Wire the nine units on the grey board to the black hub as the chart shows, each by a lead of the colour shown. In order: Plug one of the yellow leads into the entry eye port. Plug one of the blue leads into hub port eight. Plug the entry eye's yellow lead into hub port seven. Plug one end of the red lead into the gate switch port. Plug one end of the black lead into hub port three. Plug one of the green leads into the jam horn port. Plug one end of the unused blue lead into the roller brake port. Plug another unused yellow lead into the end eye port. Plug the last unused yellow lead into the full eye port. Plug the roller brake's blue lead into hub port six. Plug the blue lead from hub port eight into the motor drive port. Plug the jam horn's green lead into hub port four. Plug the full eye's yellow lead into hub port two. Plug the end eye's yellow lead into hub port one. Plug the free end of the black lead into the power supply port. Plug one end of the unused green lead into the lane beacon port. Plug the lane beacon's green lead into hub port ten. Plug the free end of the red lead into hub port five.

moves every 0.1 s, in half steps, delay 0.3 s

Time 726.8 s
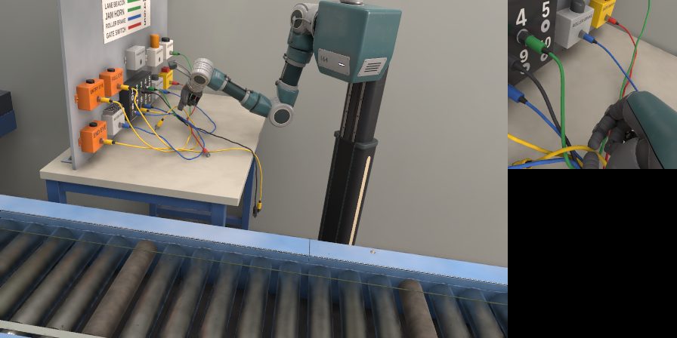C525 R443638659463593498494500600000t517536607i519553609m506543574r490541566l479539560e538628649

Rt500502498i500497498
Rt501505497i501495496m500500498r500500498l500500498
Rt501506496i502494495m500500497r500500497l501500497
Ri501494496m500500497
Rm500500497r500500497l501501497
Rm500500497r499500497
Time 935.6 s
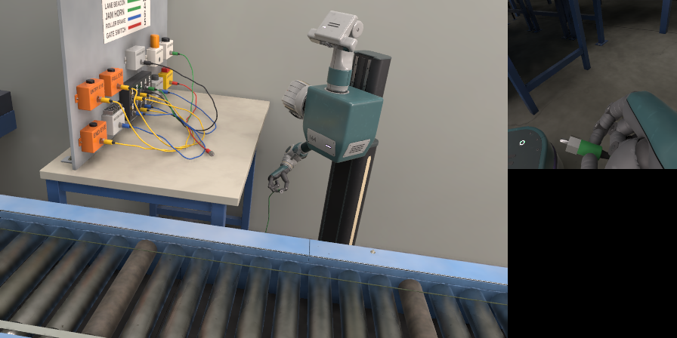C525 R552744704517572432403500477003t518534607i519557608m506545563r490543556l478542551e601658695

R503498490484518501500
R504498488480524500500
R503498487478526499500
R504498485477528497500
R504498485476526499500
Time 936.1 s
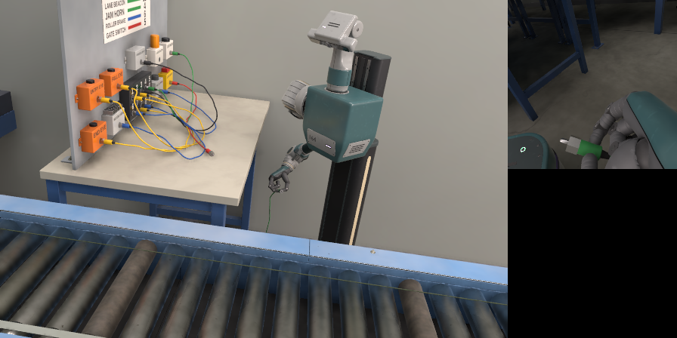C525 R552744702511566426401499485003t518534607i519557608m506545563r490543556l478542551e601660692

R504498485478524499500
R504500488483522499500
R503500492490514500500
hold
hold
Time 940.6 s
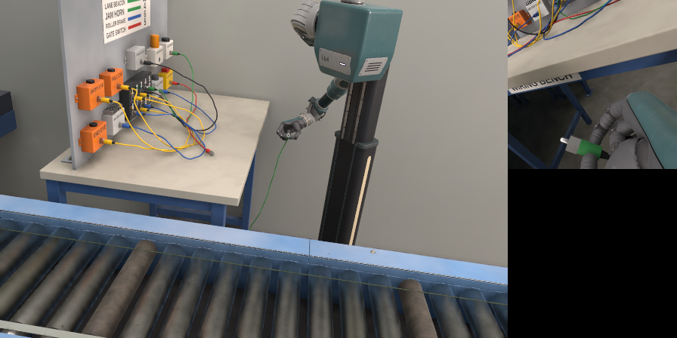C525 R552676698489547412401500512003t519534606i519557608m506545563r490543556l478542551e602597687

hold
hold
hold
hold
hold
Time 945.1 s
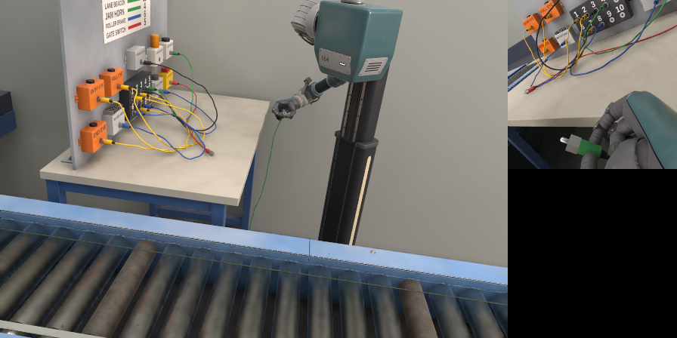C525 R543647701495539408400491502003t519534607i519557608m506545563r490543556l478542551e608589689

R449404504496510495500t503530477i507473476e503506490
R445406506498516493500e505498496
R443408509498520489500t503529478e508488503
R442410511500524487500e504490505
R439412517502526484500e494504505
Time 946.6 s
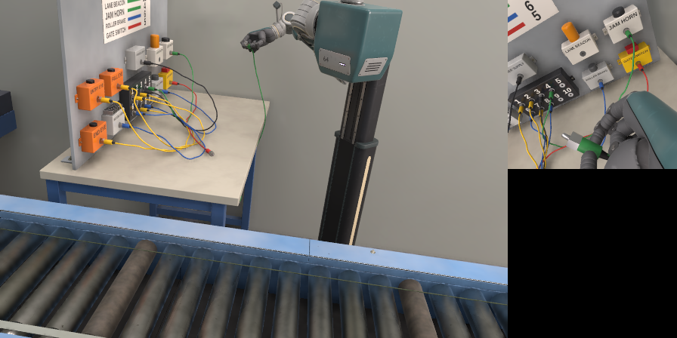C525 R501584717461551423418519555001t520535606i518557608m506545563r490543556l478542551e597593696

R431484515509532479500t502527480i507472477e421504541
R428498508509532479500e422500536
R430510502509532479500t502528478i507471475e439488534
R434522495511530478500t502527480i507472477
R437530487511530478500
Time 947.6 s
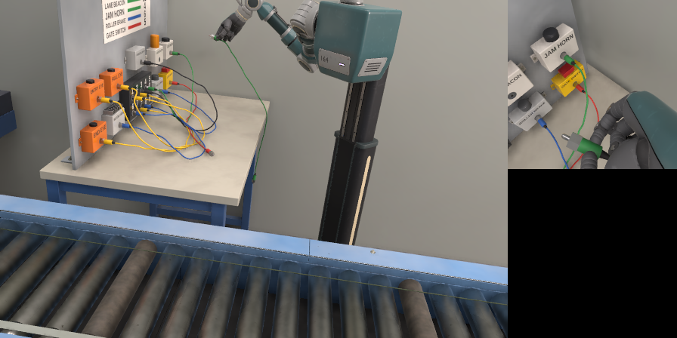C525 R467585723451577459470530591002t520535606i518557608m506545563r490543556l478542551e564590713

R437542484511530478500e414462520
R434542487511532478500t501524484i506475480m500500499e408460515
R433542489512530481500t501522486i505476482e404460507
R426544494510522487500t502525483i506474479e411452505
R421544498506512492500t503528479i507472476e420452502
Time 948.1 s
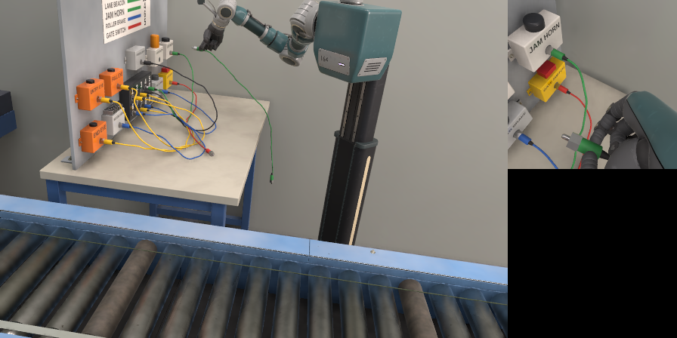C525 R451597720458589479501523597002t519535606i518557608m506545563r490543556l478542551e544582718

R442534501502506497500t503529478i507472475m500500501e443464499
R466518502e468484496
R484506501
R491504498t503525482i507474478m500500499
R497502498t502522486i506476482m500500498r500501498l500501498
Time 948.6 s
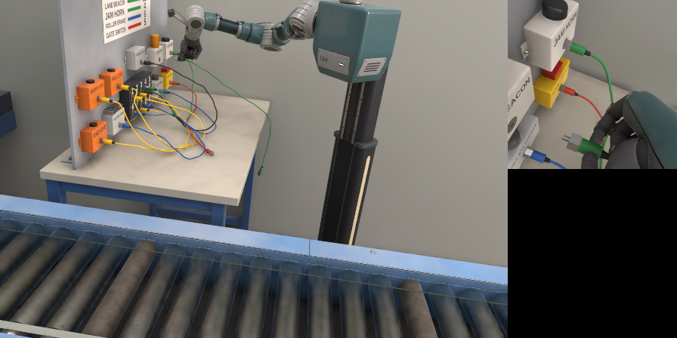C525 R433608720464593491517517597002t519535606i518557608m506545562r490543556l478542551e527573718

Rt501518489i505480486m500501497
Rt500514492i504483489m500500499
Ri503484489r500500501l500500501
hold
Rm500500502
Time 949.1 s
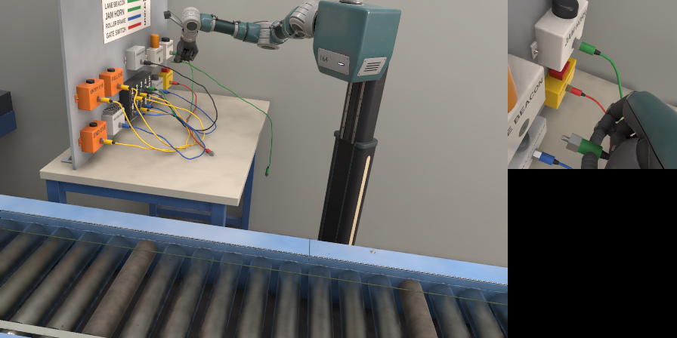C525 R431609720464593490517517597002t519534606i518557608m506546560r490544554l478543549e526573718

hold
R504498498
hold
hold
hold
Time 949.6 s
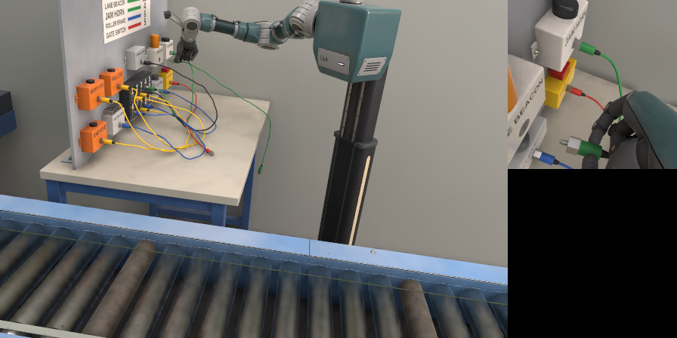C525 R431609720464593490517517597003t518534607i520557608m506546562r490544555l477543550e526573718

hold
hold
hold
hold
hold
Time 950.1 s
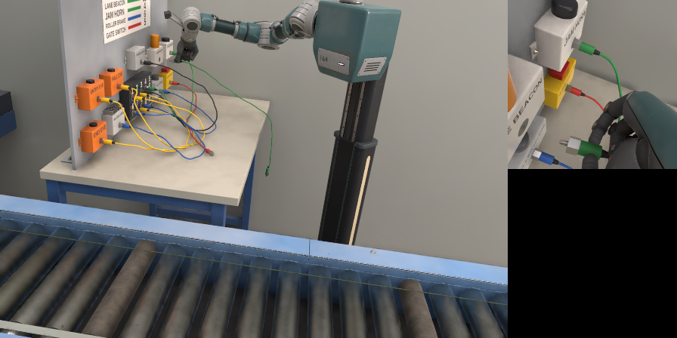C525 R431609720464593490517517597003t517534607i520557608m506546562r490544555l477543550e526573718

hold
hold
hold
hold
R484498498500504500500t503515491i502485490l501499500
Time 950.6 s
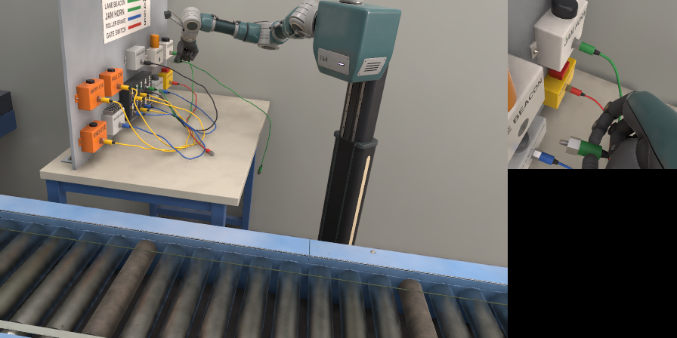C525 R431609720464593490517517597003t517534607i520557608m506546562r490544555l477543550e526573718

R466500499501508498500
R454500500503510500500
R459500501502510501500
R477498500
hold
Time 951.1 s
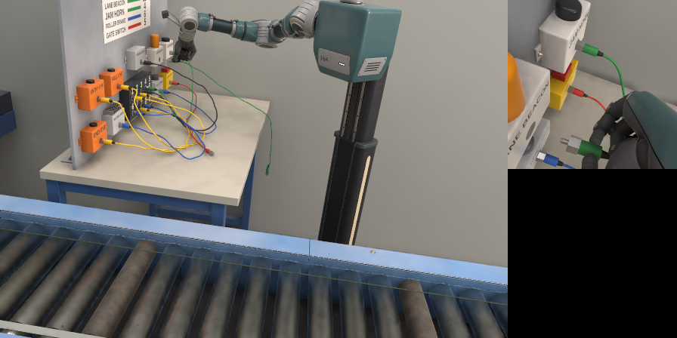C525 R427609720464593492521516596003t519534607i518557608m506546562r490544555l478542550e519569716

hold
hold
hold
hold
hold
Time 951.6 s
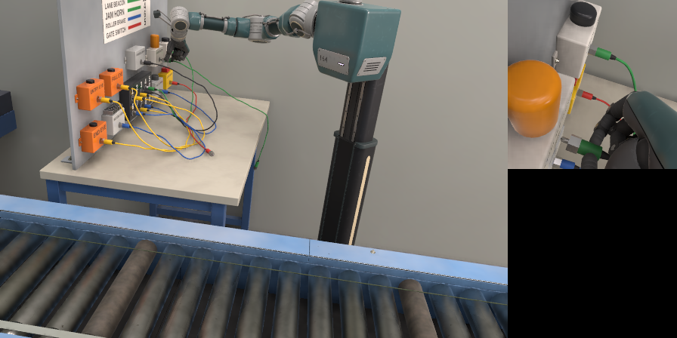C525 R422609721463593493524516596003t519534606i518557608m506546562r490544555l478542550e516567715

hold
hold
R501498498
hold
hold
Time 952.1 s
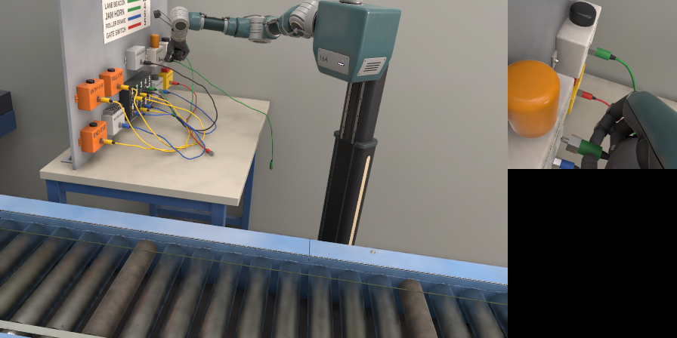C525 R422609721463593493524516596003t519534606i518557608m506546562r490544555l478542550e516567715

hold
R503498500500490500500
R503496500499480502500
R504498501499484502500
hold
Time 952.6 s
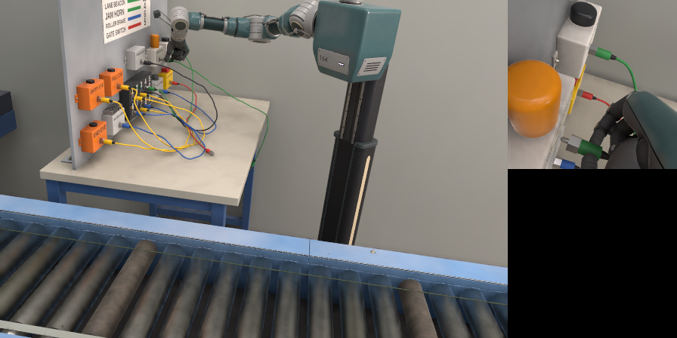C525 R422609720463593493523516596003t519534606i518557608m506546562r490544555l478542550e516568716

hold
hold
hold
hold
hold
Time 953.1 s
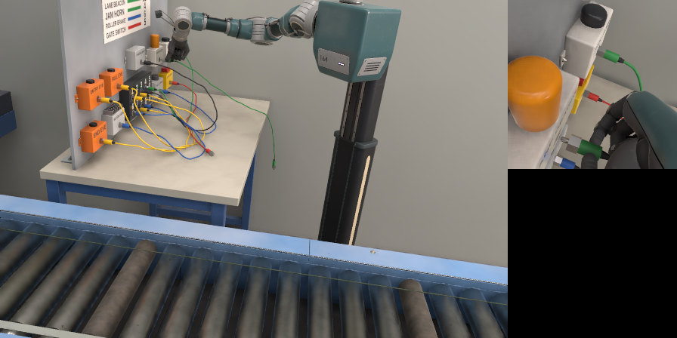C525 R422609721464593489515517597003t519534606i518557608m506546562r490544555l478542550e518569716

hold
hold
hold
hold
hold
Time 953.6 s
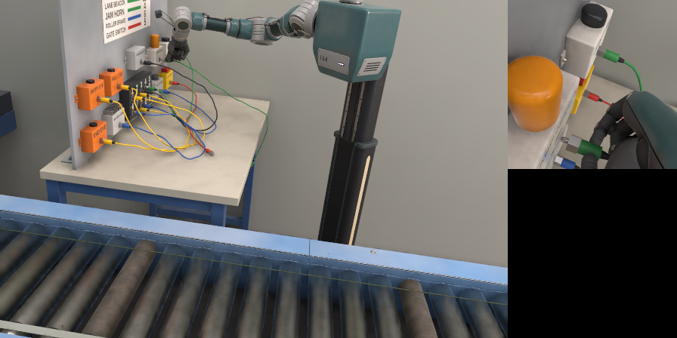C525 R422609721464593490515517597003t519534606i518557608m506546562r490544555l478542550e518569716

R500498500
R497498500
R494498501500498500500
R494500498
R494500498
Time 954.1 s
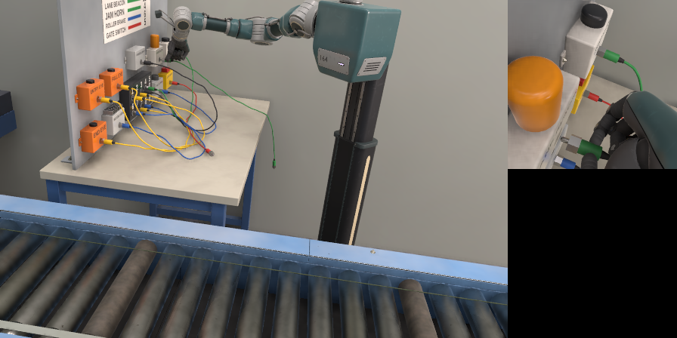C525 R422609721463593490515517597003t519534606i518557608m506546562r490544555l478542550e518569716

R492498497t502517491i504484490
R492498497t502520488i504481487
Rt503523486i505478485
Rt503525483i506476482
Rt504528480i507474479
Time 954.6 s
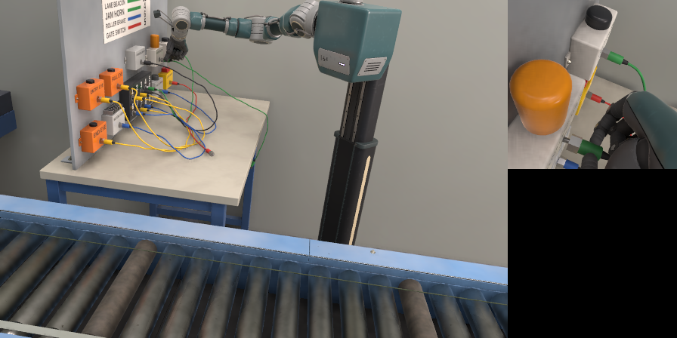C525 R420609721464593489514517598003t518534606i518557608m506546562r490544555l478542550e517568716

Rt504530478i507472476
hold
R495498496
R492498497
R491498496
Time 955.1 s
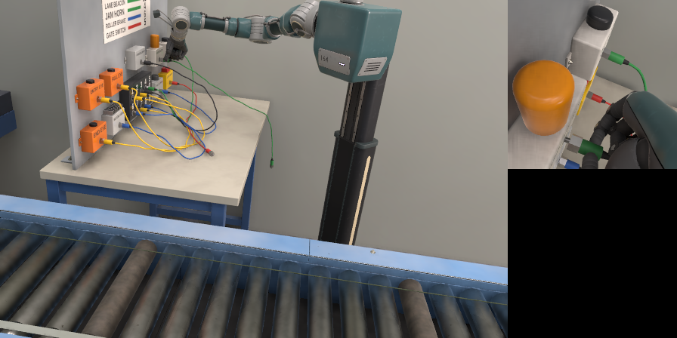C525 R420609721464593489514517598002t518535606i518557608m506546562r490544555l478542550e516568715

R488498496
R488498496
R485496493e484482498
R486496492e486482499
R486498495
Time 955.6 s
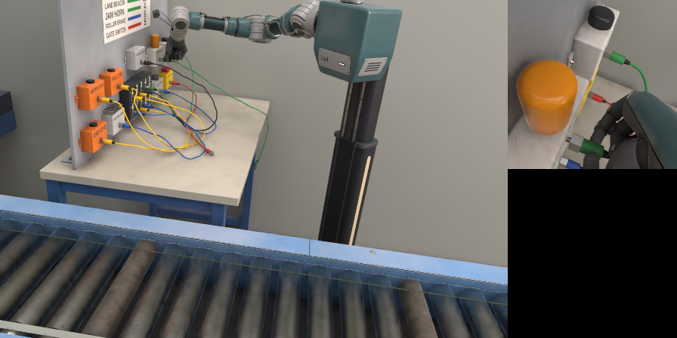C525 R419609721464593489514517598001t517536606i518558608m506546562r490544555l478542550e515567715

Ri508470475
R491496496
hold
hold
hold
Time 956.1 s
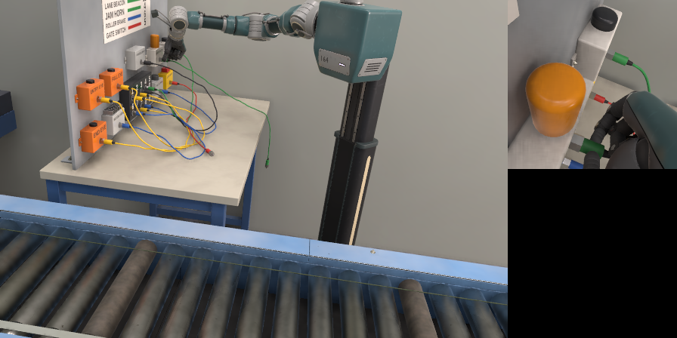C525 R418609721464593489515517597001t517536606i518559608m506546562r490544555l478542550e514565715

R497498498t505524483i507473479
R502498501t502511494i503487493
Rt499500500i500499500
R498498499500500500500t499499500i499501500
R500496497t499499499i497502499
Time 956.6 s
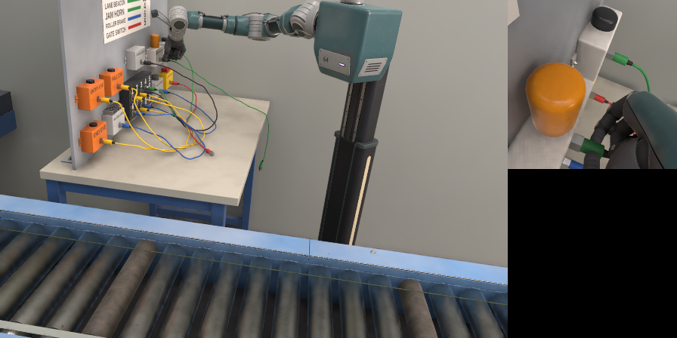C525 R418609721463592489514517597001t518536606i518558608m506546562r490544555l478542550e515566715

R505496496t500499499i499502499
R512490497t501496501i499504500
R518480499t501496500i499504499m500499505r500499502l500499501
R523470500t501497500i499502499m500498507r500499505l501498505
R524466501t500499500m500499506r500498508l501499504
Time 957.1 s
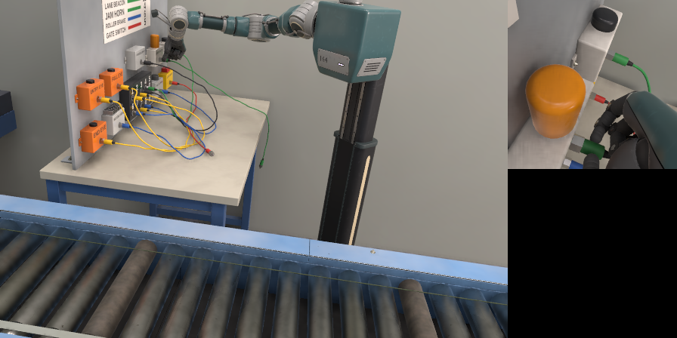C525 R418609721464593489514517597006t517533606i519562608m506546562r490544555l478542550e516567716

R517476501i500499500m500500506r500498506l501499506
R509490502m500500505r500500503
Rm500500502r500500502l500499504
Rm500500502r500500502l500500502
hold
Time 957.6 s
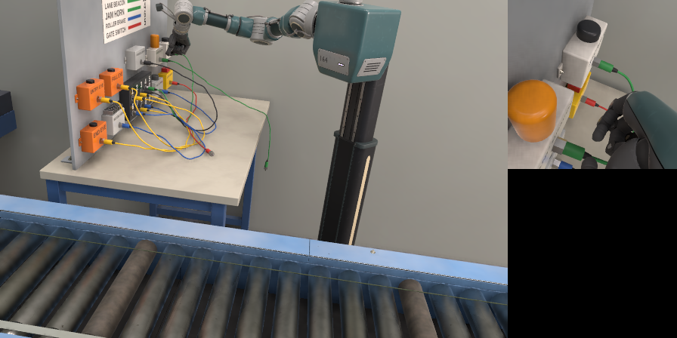C525 R423603721463592489514517597010t517530606i518564607m506544571r490541563l479540556e519569716

hold
Rm500500501r500499501
hold
hold
hold
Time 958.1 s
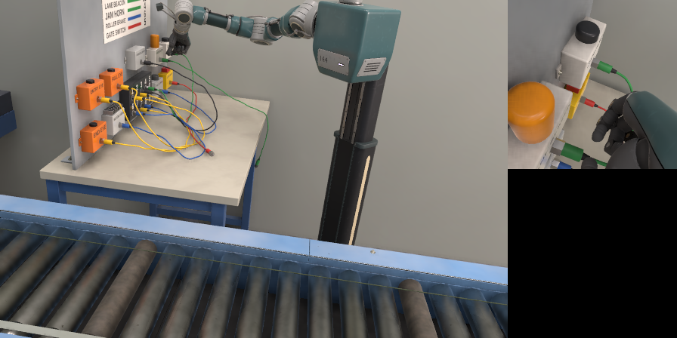C525 R423603722464593489514517597009t517530606i518564608m506544574r490541565l478539559e519569716

hold
hold
hold
hold
hold
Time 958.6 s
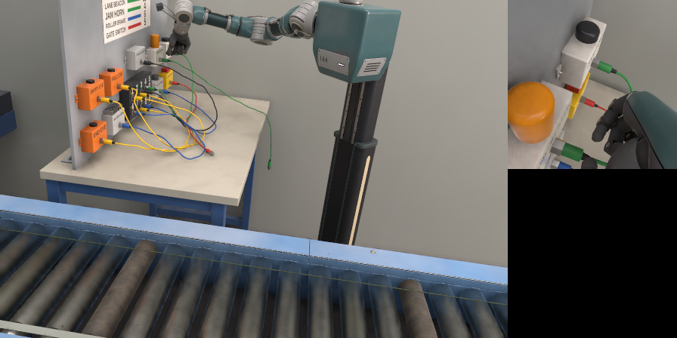C525 R423603721464593489514517597009t517530606i518564608m506544574r490540566l478539559e519569716

hold
hold
hold
hold
hold
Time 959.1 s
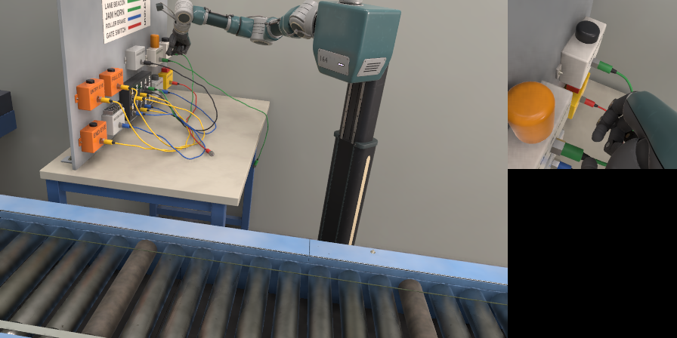C525 R423603721464593489514517597009t517530606i518564608m506544574r490540566l478539559e519569716

hold
hold
hold
hold
hold
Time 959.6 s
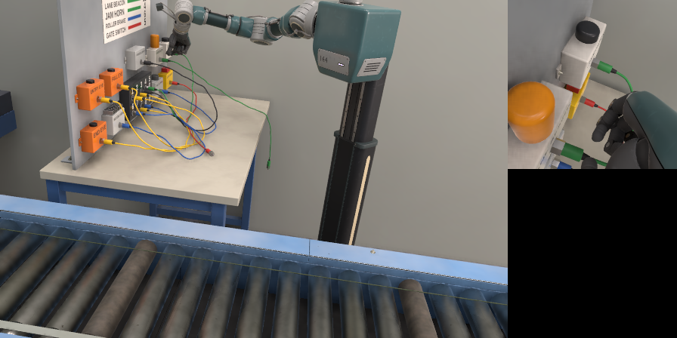C525 R423603721464593489514517597009t517530606i518564608m506544574r490540566l478539559e519569716

hold
hold
hold
hold
hold
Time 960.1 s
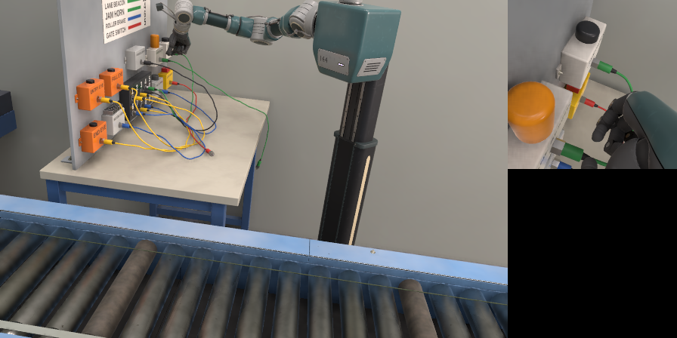C525 R423603721464593489514517597009t517530606i518564608m506544574r490540566l478539559e519569716

hold
hold
hold
hold
hold
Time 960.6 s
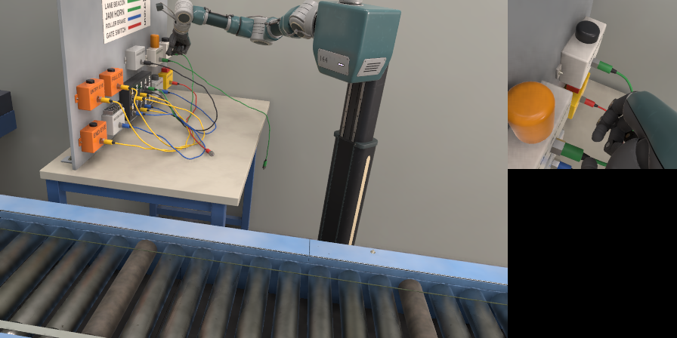C525 R423603721464593489514517597009t517530606i518564608m506544574r490540566l478539559e519569716

hold
hold
hold
hold
hold
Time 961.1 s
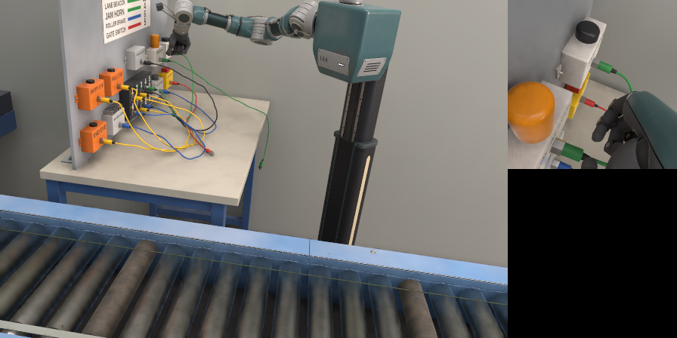C525 R423603721464593489514517597009t517530606i518564608m506544574r490540566l478539559e519569716

hold
hold
hold
hold
hold
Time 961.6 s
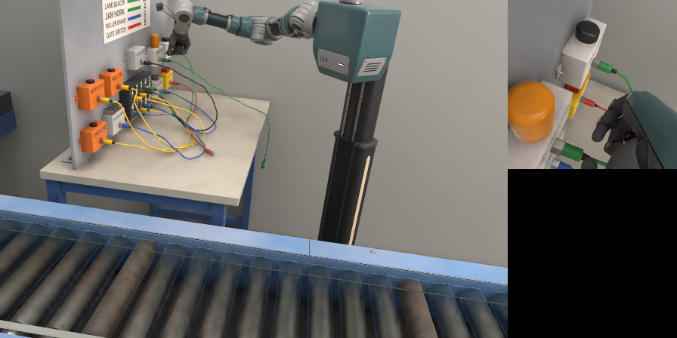C525 R423603721464593489514517597009t517530606i518564608m506544574r490540566l478539559e519569716

hold
hold
hold
hold
hold
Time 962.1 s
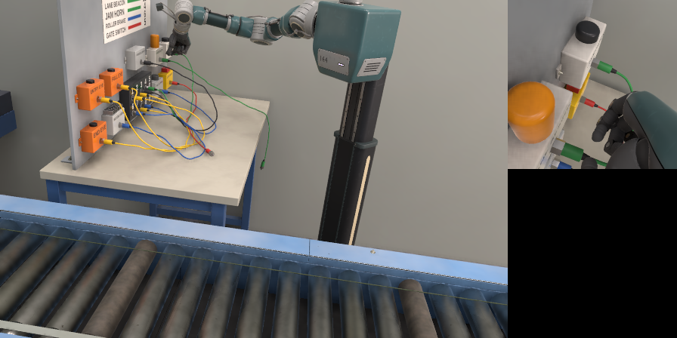C525 R423603721464593489514517597009t517530606i518564608m506544574r490540566l478539559e519569716

hold
hold
hold
hold
hold
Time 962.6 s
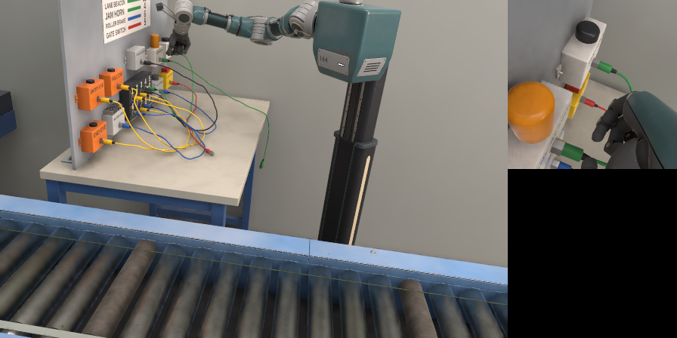C525 R423603721464593489514517597009t517530606i518564608m506544574r490540566l478539559e519569716

hold
hold
hold
hold
hold
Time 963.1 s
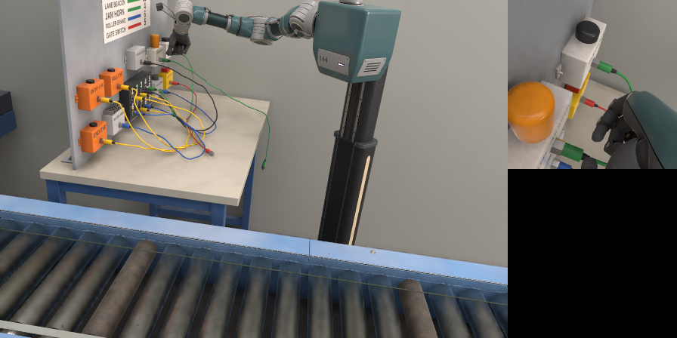C525 R423603721464593489514517597009t517530606i518564608m506544574r490540566l478539559e519569716

hold
hold
hold
hold
hold
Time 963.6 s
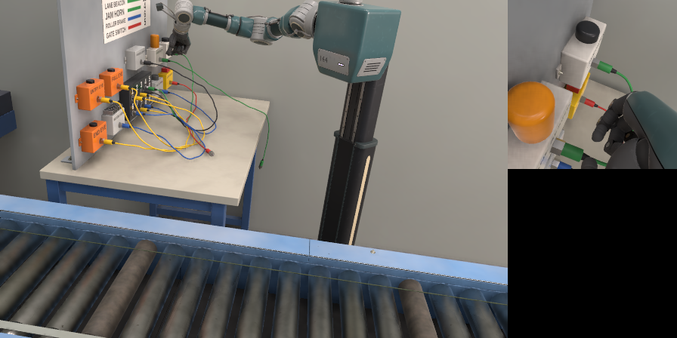C525 R423603721464593489514517597009t517530606i518564608m506544574r490540566l478539559e519569716

hold
hold
hold
hold
hold
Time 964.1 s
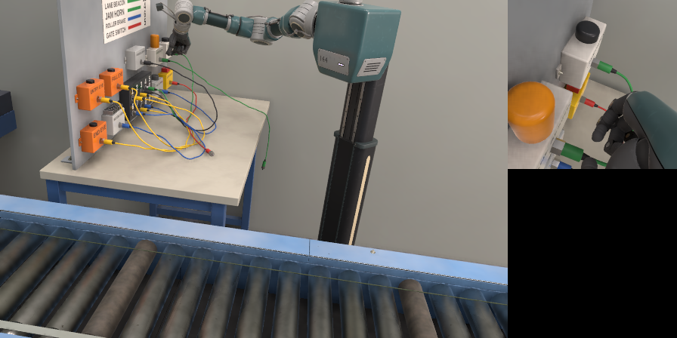C525 R423603721464593489514517597009t517530606i518564608m506544574r490540566l478539559e519569716

hold
hold
hold
hold
hold
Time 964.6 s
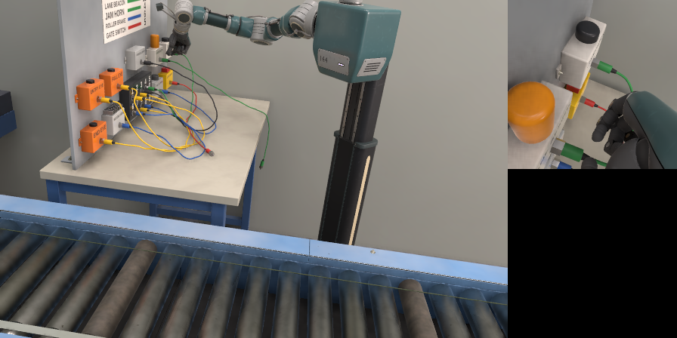C525 R423603721464593489514517597009t517530606i518564608m506544574r490540566l478539559e519569716

R520486500t500498500i499502500
R543476503502498501500
R572484507512496501500t500498500i500502500e560528513
R594500512524492501500i500501500e583530516
R603518513534492501500e596528516
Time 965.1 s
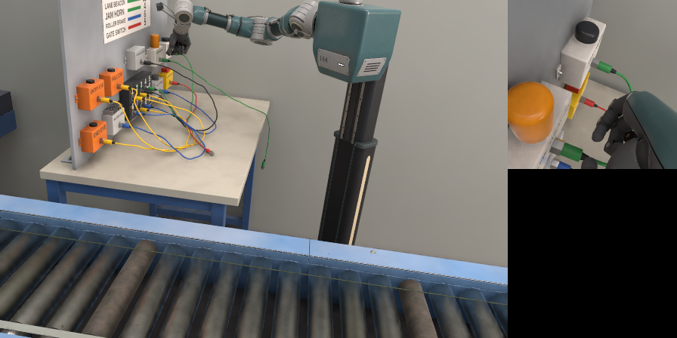C525 R425601722464593489514517598011t517529606i517565608m506544574r490540566l478539559e522571717

R600532514538492499500e598534507
R598544507538492496500e596552490
R596550496538492494500e595568474
R597550481538492494500e595572462
R599548470536492492500e592566455
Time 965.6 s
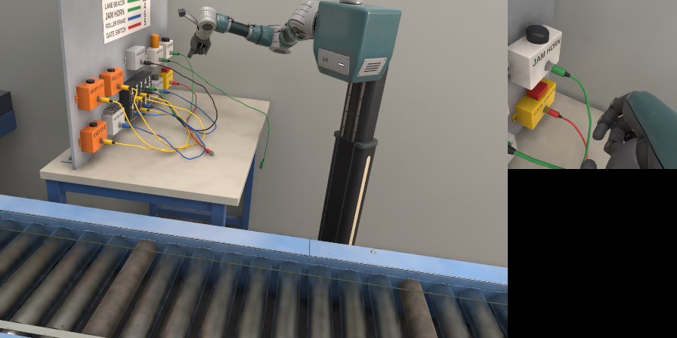C525 R449605726463592511508492599013t517528606i517567608m506544574r490540566l478539559e546580719

R597544458534494491500e588562447
R595542452534494488500e587558438
R591540444533494487500e586552430
R589540440531494486500e588548421
R587538436529494485500e582530429
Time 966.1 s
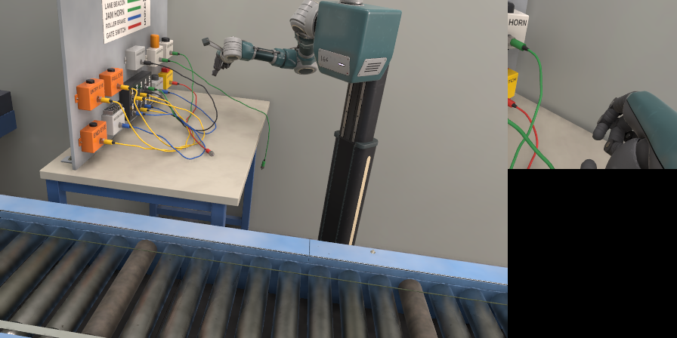C525 R474617720468587538500460592013t517528606i517567608m506544574r490540566l478539559e570597706

R585536431528492483500e571504453
R585536434525490481500e560482478
R585540439523490480500e554476486
R585544444521488479500e551472489
R587550448520486477500e547470491
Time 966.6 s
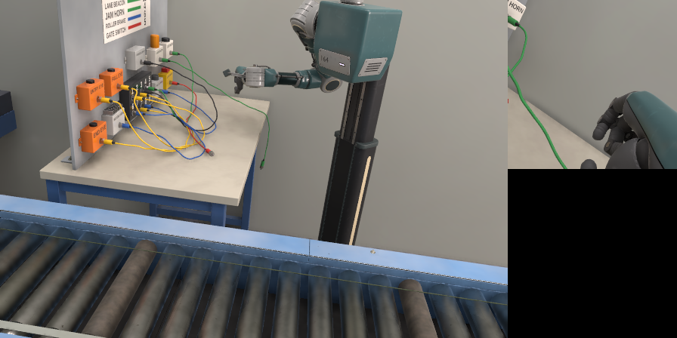C525 R498627705476578558487438578013t517528606i517567608m506544574r490540566l478539559e591602692

R588558457518484473500e544466496
R585562464516480472500e536466499
R578566477516478472500e517468513
R573570487515478471500e504472521
R563570500515478471500e500478520
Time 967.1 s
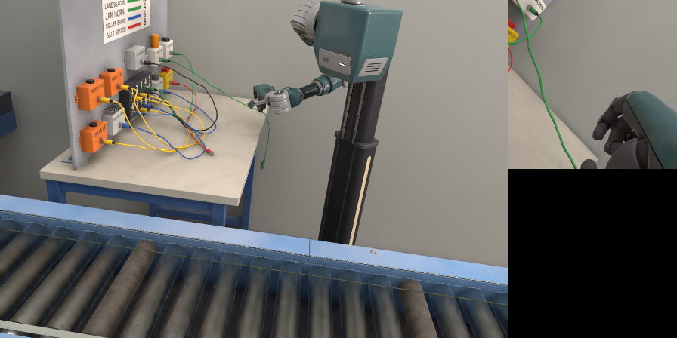C525 R521640692483571569464431563013t517528606i517567608m506544574r490540566l478539559e603594689

R556568505512476471500
R547568511512474471500
R540568513511474473500
R531570516511474473500e471502525
R523568515511474473500e465506526
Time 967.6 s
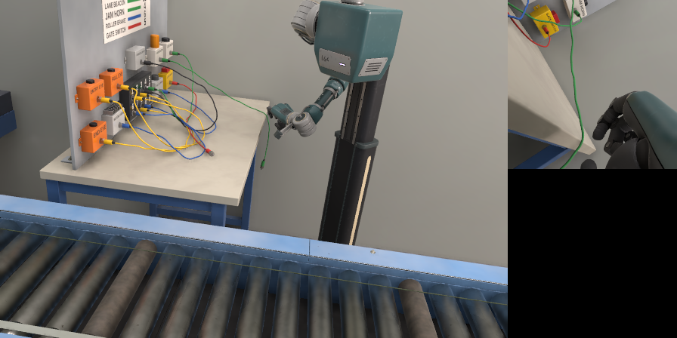C525 R538657691485565574436436543013t517528606i517567608m506544574r490540566l478539559e603589694

R517566518509474474500e467510520
R516566515509472474500e465512519
R509564514509472474500e461514518
R506562515509472474500e465514513
R503562515508470476500
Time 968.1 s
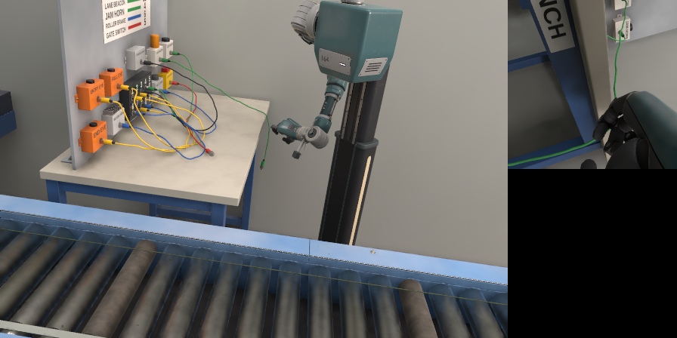C525 R545675696482561577415451519013t517528606i517567608m506544574r490540566l478539559e596591699

R502562514510470477500
R499560514510470477500
R499558514510470477500
R497556513509468479500
R495556514509468479500
